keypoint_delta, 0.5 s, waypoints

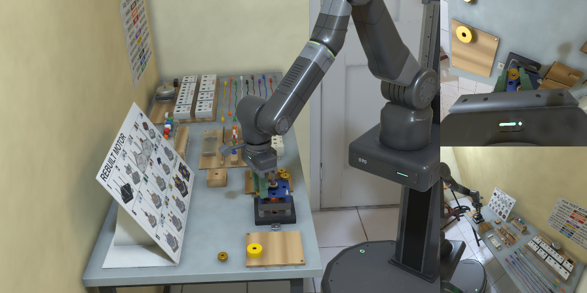R 40 728 1092, 0 100 0, -41 0 91, 24. Base. Camera 826, -4 47 88, 100 9 0

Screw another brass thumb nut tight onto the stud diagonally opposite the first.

R501499500464501514534501484 B500500500
